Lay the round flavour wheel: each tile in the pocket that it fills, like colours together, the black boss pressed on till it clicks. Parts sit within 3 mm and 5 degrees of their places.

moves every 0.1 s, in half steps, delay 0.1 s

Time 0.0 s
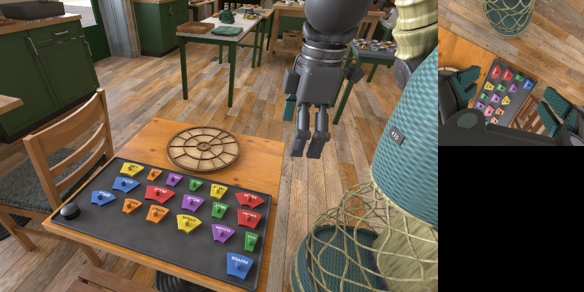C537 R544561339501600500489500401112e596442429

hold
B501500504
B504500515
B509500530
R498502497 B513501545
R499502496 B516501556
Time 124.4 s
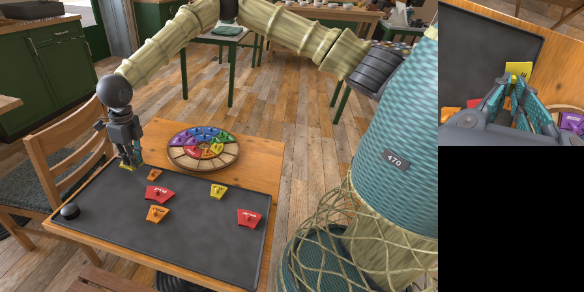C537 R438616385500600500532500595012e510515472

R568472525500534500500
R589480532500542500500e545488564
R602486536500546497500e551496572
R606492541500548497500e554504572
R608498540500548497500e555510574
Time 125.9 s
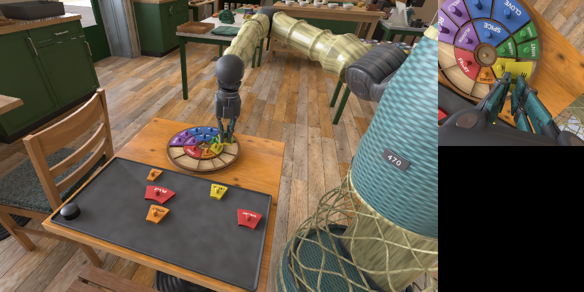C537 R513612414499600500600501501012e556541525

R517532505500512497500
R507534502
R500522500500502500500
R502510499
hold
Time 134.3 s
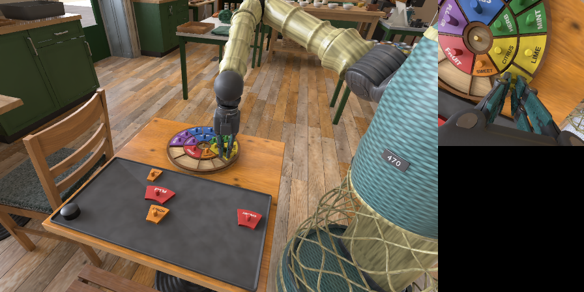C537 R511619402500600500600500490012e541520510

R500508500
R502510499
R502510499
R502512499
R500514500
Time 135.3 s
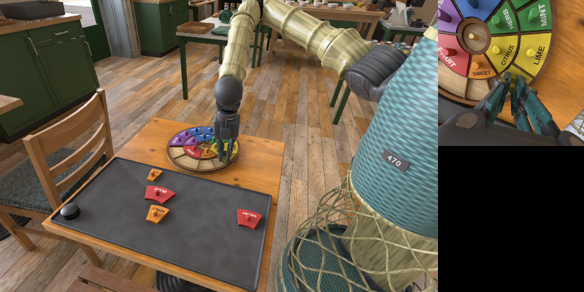C537 R511624402500600500600500490014e539520509

hold
hold
R500488500
R500470500e511504511
R495458497500494500500
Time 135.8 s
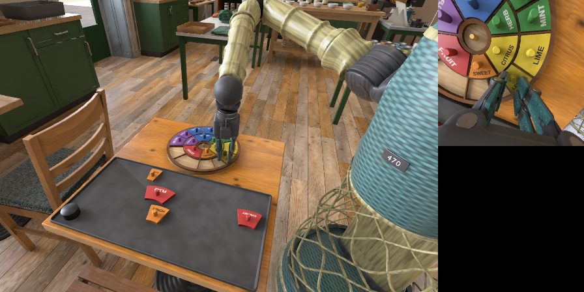C537 R511621402500600500600500490022e540521510

R485458491500484500500
R466470483500468500508
R445484475500452500500
R423494467501440502500e455466446
R405498460501430502500e446470435
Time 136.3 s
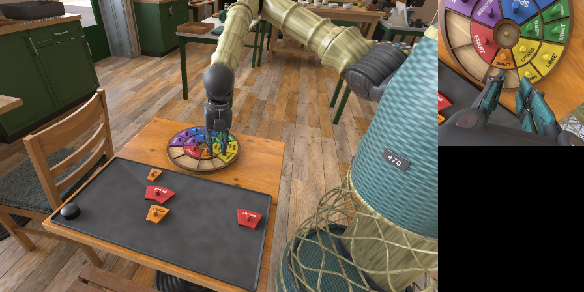C537 R499614397500600500597500526030e535513503

R400500457500424500500e444476432
R397500456500422500500e445484434
R397500456498422501500e448492434
R396498455500422503500e451498434
R404500459500426503500e456504441
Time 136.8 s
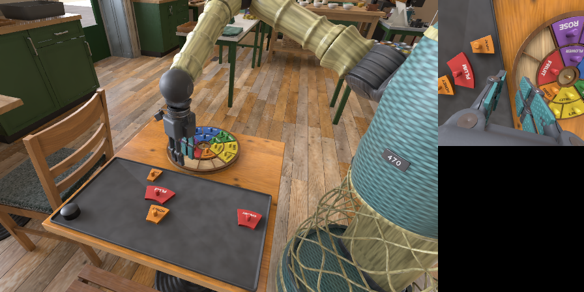C537 R471614385501600500555499584030e520509484

R419502465498434501500e462512451
R439510474498446501500
R460522485500462503500
R478522492500476503500
R493514498
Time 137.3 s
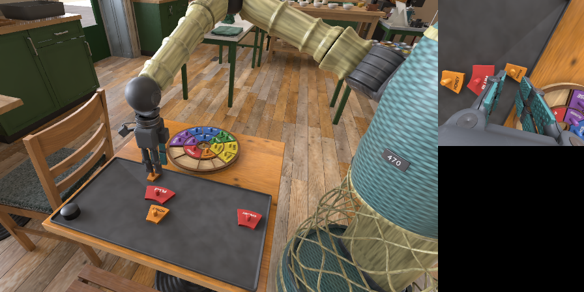C537 R456618378501600500513500599030e512512474

R500506500
R500502500
hold
hold
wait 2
R503516500
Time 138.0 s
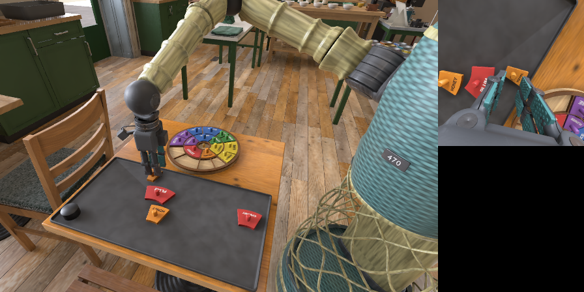C537 R456619379500600500513500599030e511513474

R503534500500498500500
R501532502
R500518500
R502506499
hold
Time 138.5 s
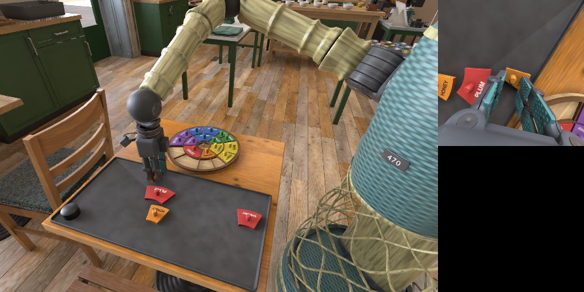C537 R456625379500600500512500599030e510514473

hold
R500498500500500500470
hold
hold
R500500497
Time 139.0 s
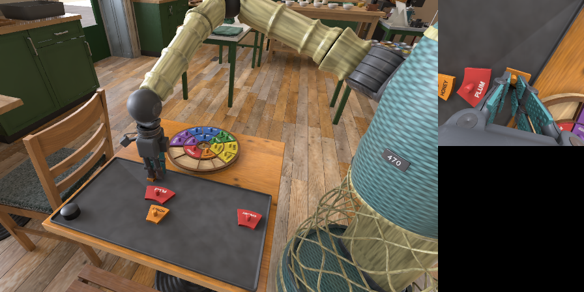C537 R456625379500600500512500599012e510514473

hold
hold
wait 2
R500480500e506500511
R503460500500502500500
R510450503500514500500
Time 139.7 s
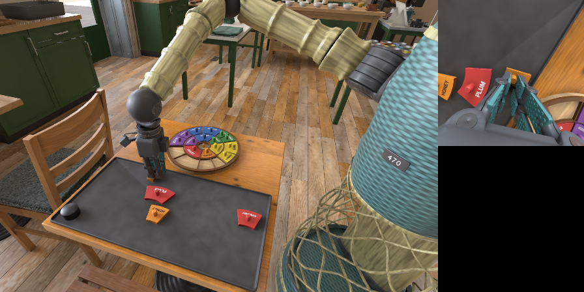C537 R456622379500600500512500599012e511514474

R518452506500530500500
R531462511500550500500
R544472517500568500500e527480527
R554480521502580499500e529484533
R564486523500588497500e531484536
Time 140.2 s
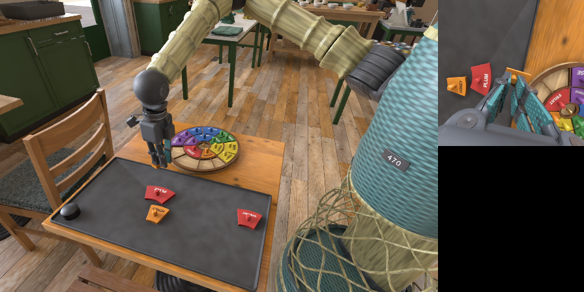C537 R464612382499600500553501585012e518508481

R568492525499590498500e533484535
R568498525500590500500e533488535
R567500526502592499500e532492534
R565500525500592497500e530494532
R567498524500590497500e530494532
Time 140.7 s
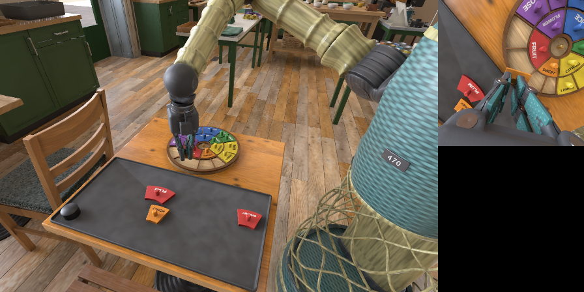C537 R482611389499600500599501515012e528505491

R567498524499590498500e533498535
R563502525499588498500e532500531
R556504522500582497500e527502527
R542512515502566499500e516506520
R527520509502548499500
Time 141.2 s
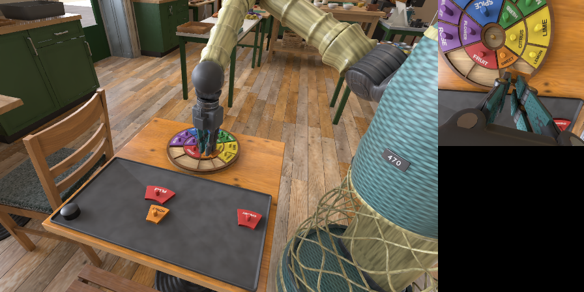C537 R498611395500600500580500439012e535505500

R514528504502530499500
R506532501500514500500
R503528500
R502516499500502500500
hold
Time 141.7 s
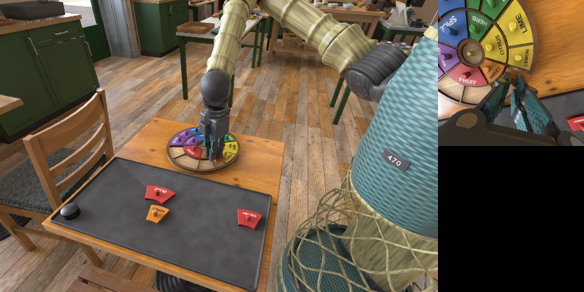C537 R501619396500600500566500425012e533506498

R502500499
R500500500
hold
hold
R502502499
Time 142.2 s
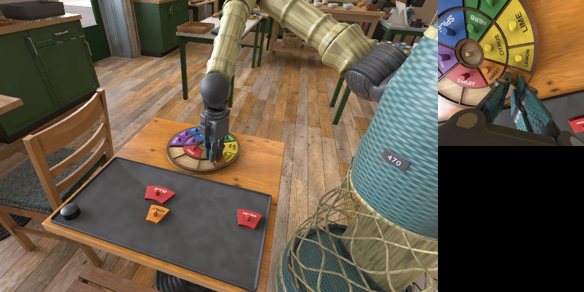C537 R501619396500600500566500425012e533506498

R499506498
R499510498
R499510498
R502510499
R502514499e495512504
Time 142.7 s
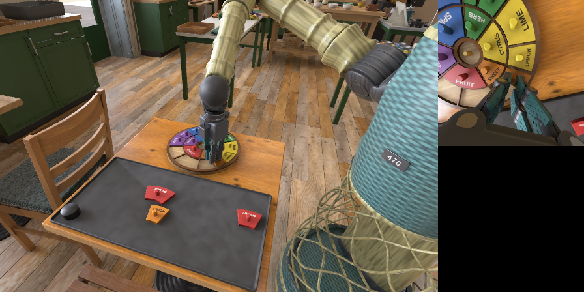C537 R501622396500600500566500425012e532506497

R500512500e496510501
R500506500
hold
hold
R502502499500500500510
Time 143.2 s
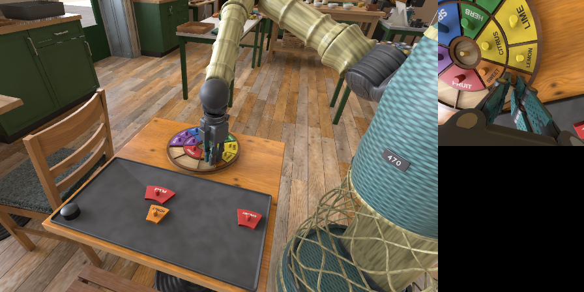C537 R501623396500600500566500425012e531508497

hold
hold
R500498500
R500494500
R500478500
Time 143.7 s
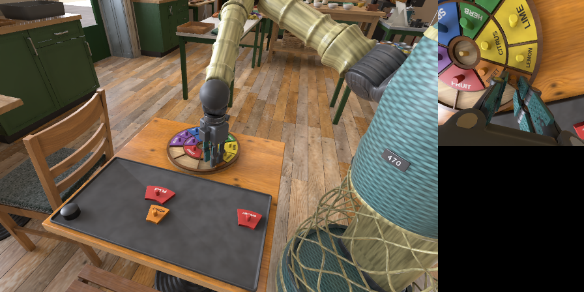C537 R501624396500600500566500425022e531507497

R500462497500498500500
R493458485500490500500
R484464470500480500508e488482479
R468478449500466500500e466478448
R454492429500454500500e447474422
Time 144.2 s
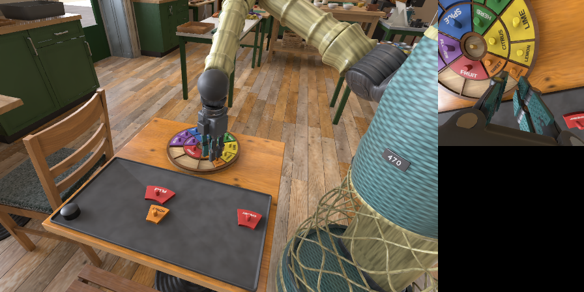C537 R499615393500600500572500430024e532504496

R443498408500444500500e434478400
R434498394500440500500e431486389
R432500388500438500500e433496390
R432500388498436501500e439506393
R431500389498436501500e445514398
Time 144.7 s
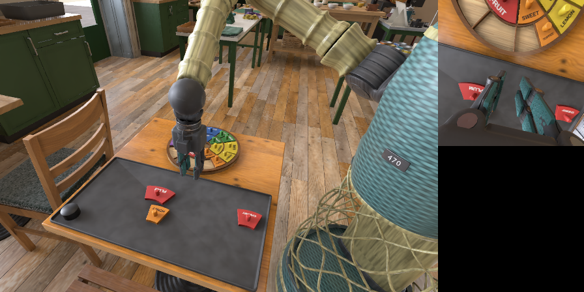C537 R482614365501600501598499481030e512499463

R433500392498438501500e452520403
R442502403498442501500e460522414
R454508422497450502500e468524431
R467518452497464502500e478524456
R480524475498476501500e485522474
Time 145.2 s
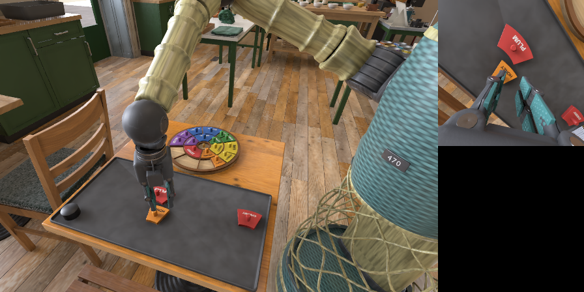C537 R466616340501600501595499533030e501505441

R490518487500488503500e491514489
R498508494500496503500e496506495
R500502500e500502503
Re501500504
hold
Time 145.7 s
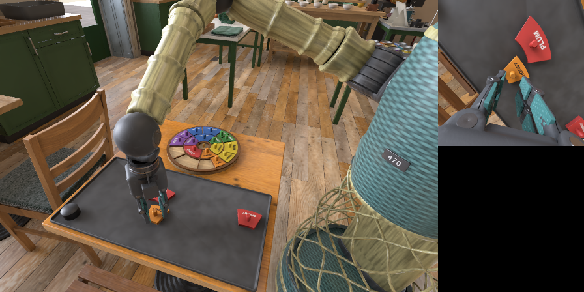C537 R464619338500600500592500540030e500507440

hold
R500516497
R499534498
R500532500
R500518500
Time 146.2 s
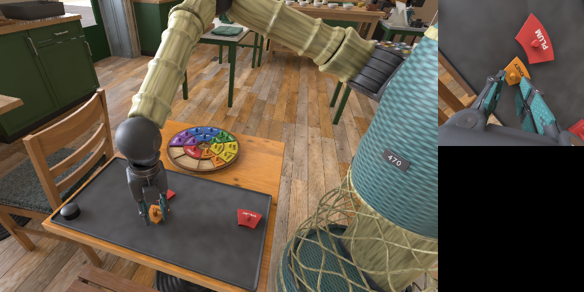C537 R464624338500600500592500540030e499509438

hold
hold
R500500500500500500470
R500500500
hold
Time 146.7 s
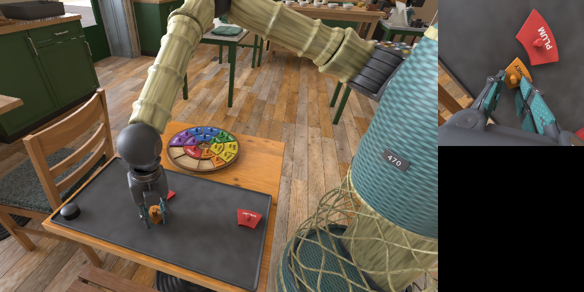C537 R464625338500600500592500540022e499510438

hold
hold
hold
R502480499
R501460502500502500500
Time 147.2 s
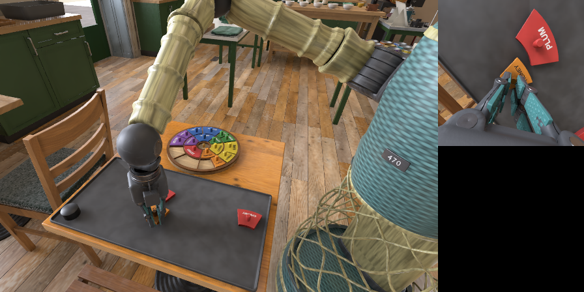C537 R464624338500600500592500540012e499509438

R505450509500514500500e513478520
R511452517500528500500e517476528
R516462533500550500500e522470534
R524472550499570498500e526466543
R531480565499584498500e532464554
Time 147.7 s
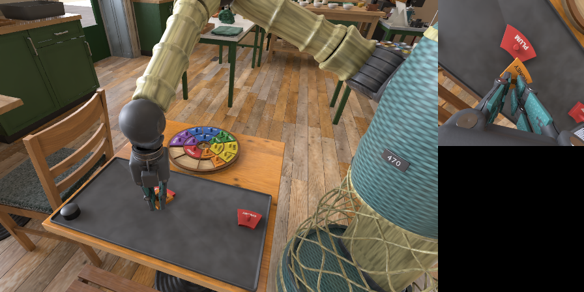C537 R468613345500600500600500504012e504501447

R534486575500592500500e537464557
R536494578502598499500e539468559
R538498577500598497500e540470557
R536498578500598497500e542472556
R537500580502598499500e545474557
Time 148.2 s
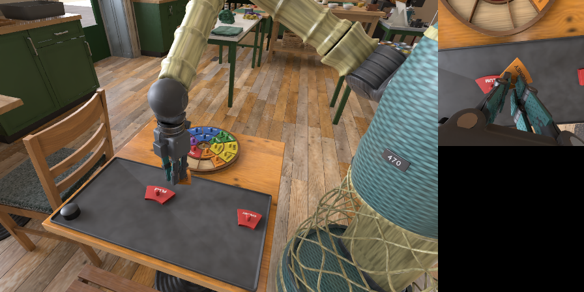C537 R477611366500600499565500424012e516492463

R537500580502598499500e546474555
R536500578502598499500e548476554
R536498578502598499500e549476553
R535500577502596499500e551478552
R533502568502588499500e546480543
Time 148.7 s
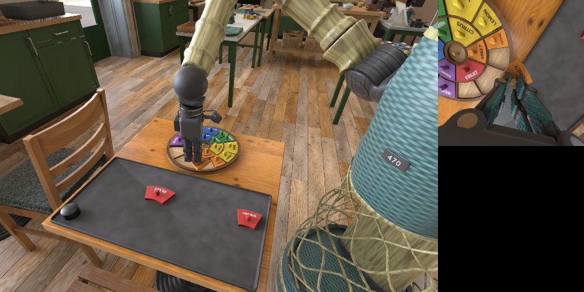C537 R487611388500600499478499402012e529486479

R527506557502578499500e538482532
R518514539502560499500e522486515
R511522524500542500500e506494501
R504530512500524500500e494500492
R501532504500510500500e486506488
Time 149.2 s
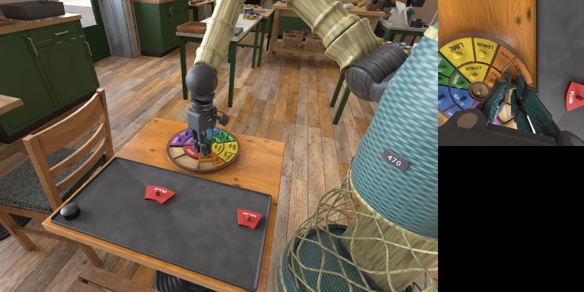C537 R492616398500600499434500425012e534484483

R500524500e487508490
R500510500e493506495
R502502499500500500500e497502500
Re499502498
hold
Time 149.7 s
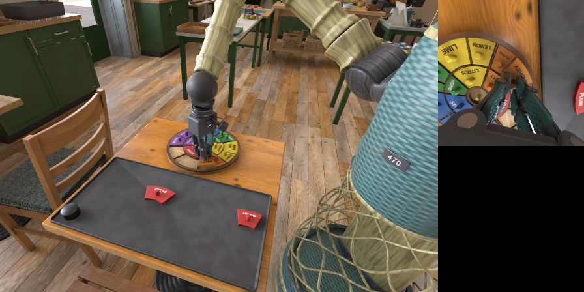C537 R492620398500600500433500426012e532485482

hold
R497502500
R497508500
R499510498
R499508498
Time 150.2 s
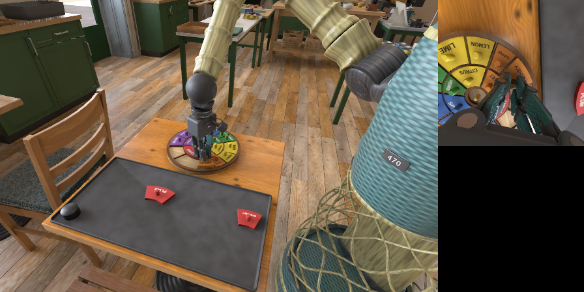C537 R491621398500600500433500426012e531486481

R500512500
R502516499
hold
R500508500
hold
hold
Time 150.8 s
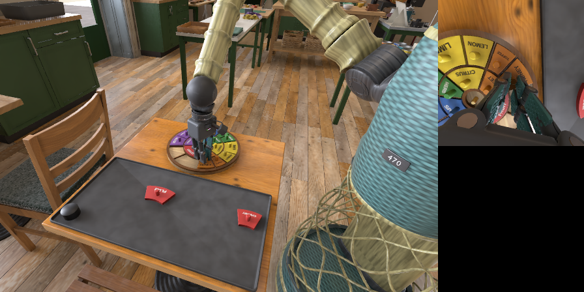C537 R492623398500600499433499426012e531486481

R498498501e500500500
R498490501e504498502
R500486500e505496503
R502486499e504494502
Re503496500
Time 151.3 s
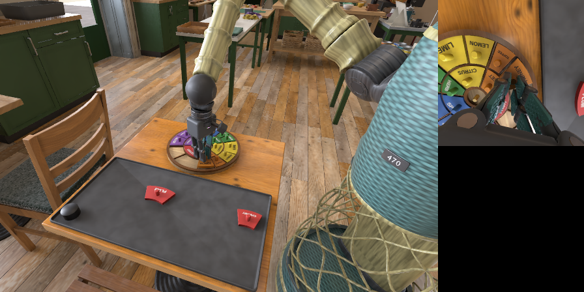C537 R491621398500600500433500426012e532486481

hold
hold
hold
R502500499
R503504498500498500500
R503510498
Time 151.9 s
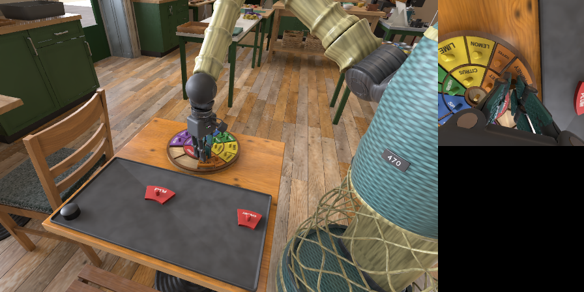C537 R492621398500600500433500426012e532486481

R502514499
R500514500
R498512501
hold
R500504500501500502500
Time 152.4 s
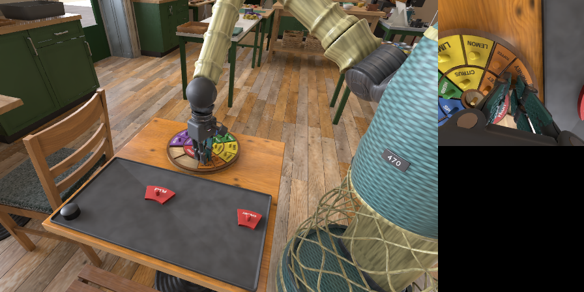C537 R492624398501600500434500425012e530486480

Re497504500
hold
hold
R500504500500500500510
hold
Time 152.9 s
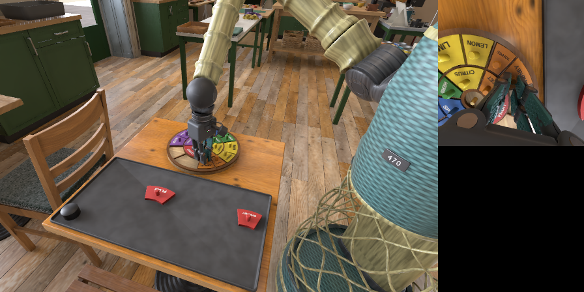C537 R492624398500600500434500425012e530487480

hold
R502500499
R502496499
R502480499
R499464498
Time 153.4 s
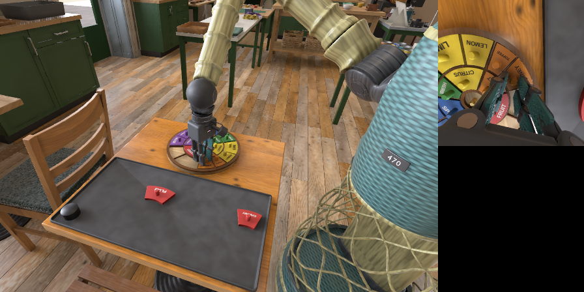C537 R492624398500600500434500425022e531486480

R493456491500506500500e515484503
R484462480500512500508e503486490
R466474463500520500500e483484462
R452486446500528500500e466486438
R437494430500532500500e454492419
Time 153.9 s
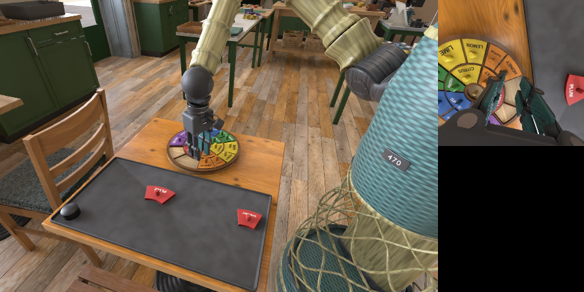C537 R488615393500600500427500431030e531482478

R428498422500536500500e450496407
R424500417500538500500e450500404
R426500419498538501500e454504406
R435502427498534501500e463506417
R446508441500530503500e468510431
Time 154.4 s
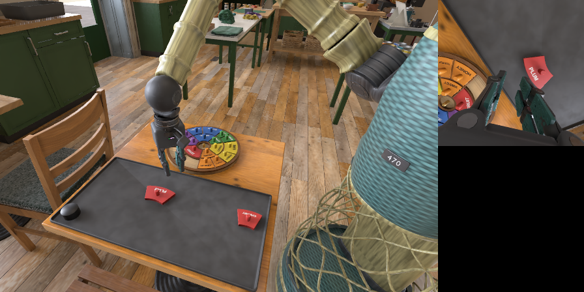C537 R467614371501600500407501462030e516482449

R463518460500524503500
R479522476498516501500
R491518489498508501500
R496510495
R501504502
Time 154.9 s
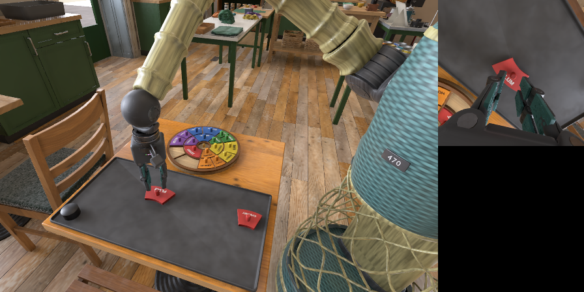C537 R459619363500600500403500477030e511484439

hold
hold
hold
R498518501
R498534501
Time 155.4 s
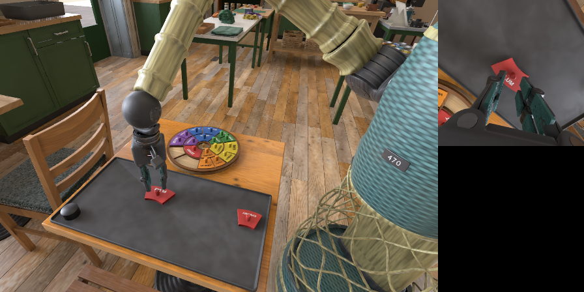C537 R460619363500600500403500477030e511484440

R500532500
R500516500e493512501
R501506502
hold
hold
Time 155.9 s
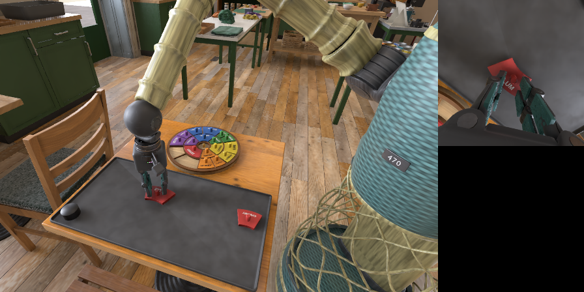C537 R459625363500600500403500477030e509488439

R500498497500500500470
R502498499
hold
hold
hold
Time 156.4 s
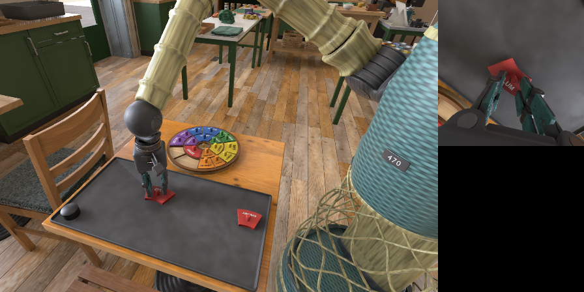C537 R459625363500600500403500477030e509488438

hold
hold
hold
hold
hold
R500480500
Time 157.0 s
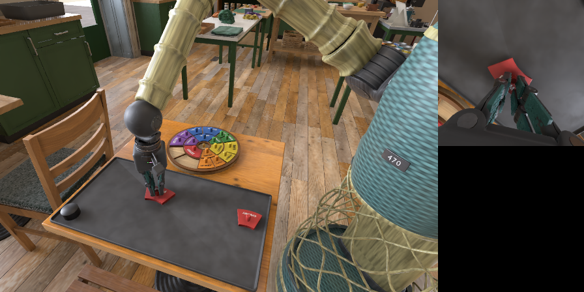C537 R459625363500600500403500477012e509488438

R500460500500498500500
R504450502500486500500
R508450507500470500500e515492539
R512462519500446500500e513506556
R517474528500426500500e512516564
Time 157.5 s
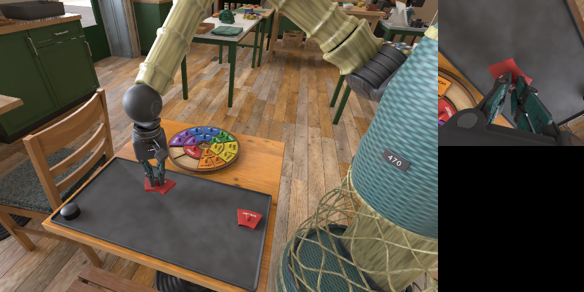C537 R460615364500600500408500461012e513484444

R522480534502410499500e513524571
R525484539502400499500e514528576
R528492539502396499500e514532576
R527498540500394500500e513536571
R527500540500394500500e516536569
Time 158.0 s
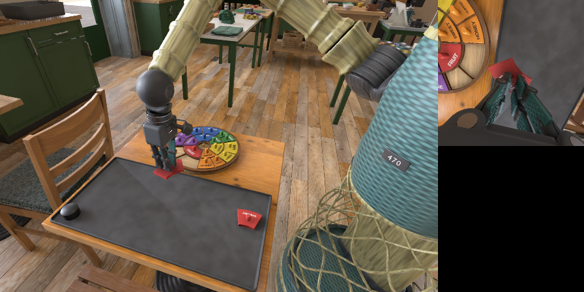C537 R467611376500600500483500401012e518492467

R527500540502396499500e518536565
R527500540503396500500e520536561
R527500540501396502500e521534560
R525500539500396500500e523532558
R525500539502400499500e524532553
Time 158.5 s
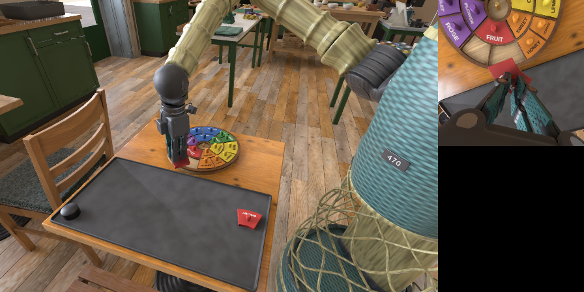C537 R474611387500600499573500432012e524502485

R522502534502406499500e521532547
R519506528500414500500e518528539
R516514520500434500500e511520524
R511524514503452500500e503520513
R505530506503472500500
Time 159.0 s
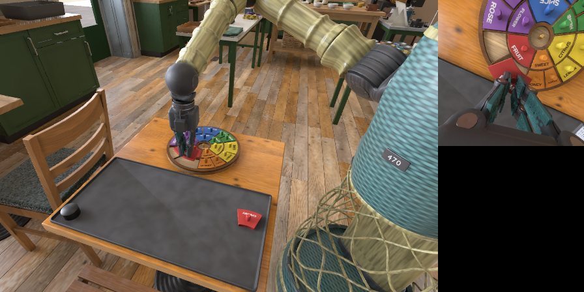C537 R479614394500600500600500495012e528509494

R501532502500488500500
R500522500
R502512499
hold
hold
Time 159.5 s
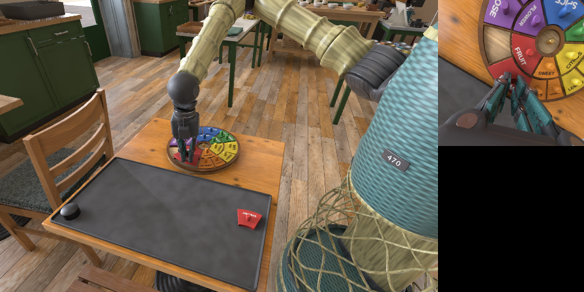C537 R479619395500600500600500501012e526511493

hold
R499504498
R499510498
R500510497
R500508497
R502512499
